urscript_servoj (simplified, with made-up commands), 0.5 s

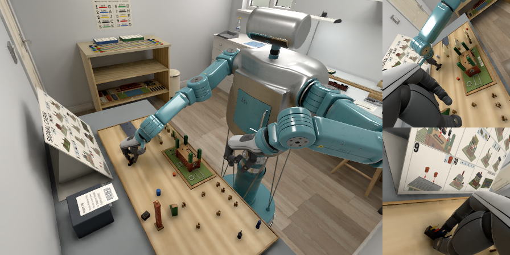R joints 87 -16 -77 7 35 -75 86, 684 -121 31, 0 0 -100, 59 -81 0, 0, tips 15 36 124, 16 56 126, 7 44 68. L joints 109 65 -85 100 118 -72 -35, 482 263 233, 0 -1 -100, -35 94 -1, 11, tips 15 -28 125, 16 -65 126, 6 -44 75. Torso joints 283. Base. Camera 844 542 680, -46 -66 -59, -84 54 4
right: servoj([1.5110, -0.2876, -1.3429, 0.1193, 0.6058, -1.3118, 1.4955])
right: rq_move(255)
right: set_thumb([0.015, 0.036, 0.124])
right: set_index([0.016, 0.056, 0.126])
right: set_middle([0.007, 0.044, 0.068])
left: servoj([1.8953, 1.1336, -1.4859, 1.7379, 2.0550, -1.2591, -0.6118])
left: rq_move(226)
left: set_thumb([0.015, -0.028, 0.125])
left: set_index([0.016, -0.065, 0.126])
left: set_middle([0.006, -0.044, 0.075])
set_torso([0.283])
set_base([0.000, 0.000, 0.0000])

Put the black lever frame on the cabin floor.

right: servoj([1.5021, -0.1747, -1.3618, 0.3646, 0.6155, -1.4172, 1.5548])
right: set_thumb([0.016, 0.048, 0.120])
right: set_index([0.018, 0.043, 0.121])
right: set_middle([0.007, 0.045, 0.063])
left: servoj([1.8921, 1.1321, -1.4880, 1.7386, 2.0529, -1.2553, -0.6116])
left: rq_move(225)
left: set_thumb([0.015, -0.029, 0.125])
left: set_index([0.015, -0.065, 0.126])
set_torso([0.284])
